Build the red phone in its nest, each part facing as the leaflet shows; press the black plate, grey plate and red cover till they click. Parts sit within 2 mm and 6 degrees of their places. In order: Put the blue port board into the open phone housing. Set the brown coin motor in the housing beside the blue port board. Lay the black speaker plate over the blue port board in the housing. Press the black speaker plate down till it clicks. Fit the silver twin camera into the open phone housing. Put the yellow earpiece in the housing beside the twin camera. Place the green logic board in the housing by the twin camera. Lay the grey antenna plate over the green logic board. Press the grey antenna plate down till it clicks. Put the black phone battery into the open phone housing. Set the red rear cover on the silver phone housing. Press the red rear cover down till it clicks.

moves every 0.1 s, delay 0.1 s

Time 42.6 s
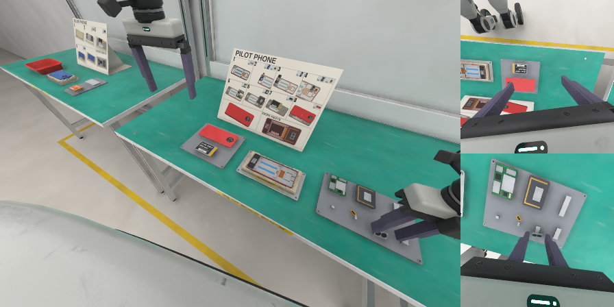C549 R604612276500600500593500463041e635530209 L459564364500600500405500532128e413501305

R499505500
R500504500
R501505500
R500506500
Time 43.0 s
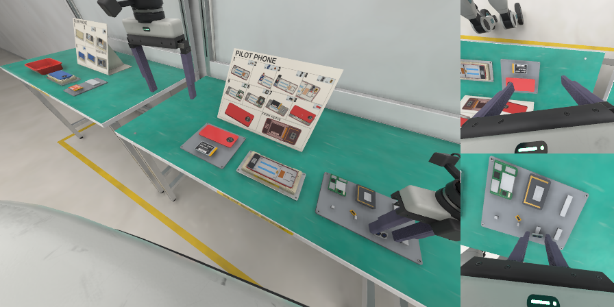C549 R603614276501600500593500463041e636531210 L459564364500600500405500532128e413501305

R500505500
R500503500
hold
hold
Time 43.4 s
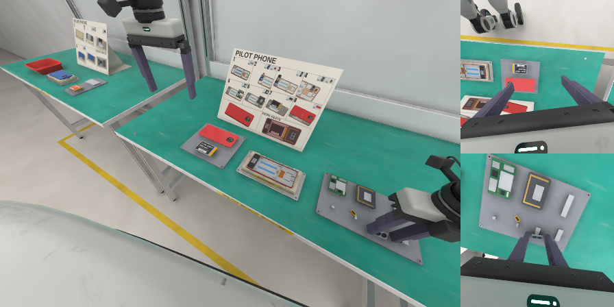C549 R603616276500600500593500463041e636531210 L459564364500600500405500532128e413501305

R500500500500500500485
hold
hold
hold
R500499500
